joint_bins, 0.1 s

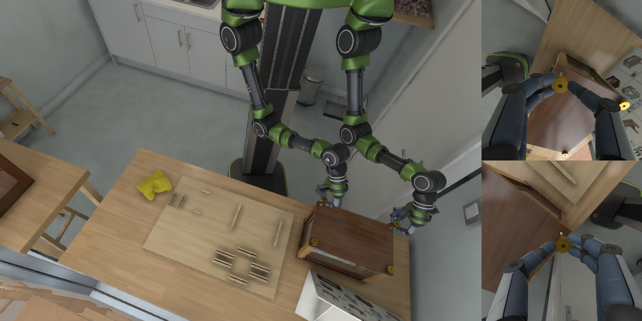R joints -40 26 91 -12 -79 -163, 547 145 1107, 0 0 -100, -93 -37 -1, 17, tips 0 -17 145, 12 17 146, -12 17 146. L joints 21 28 87 13 -78 162, 654 418 1106, 0 0 -100, 100 3 0, 17, tips 0 17 145, 12 -17 146, -12 -17 146. Torso joints 786. Base. Camera 973 -274 2038, -55 7 -83, 3 100 6

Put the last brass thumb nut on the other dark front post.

128 128 125 128 131 128 5 128 128 128 128 127 128 128 127 128 128 127 126 128 131 127 5 128 128 128 128 128 128 128 128 128 128 128 128 128
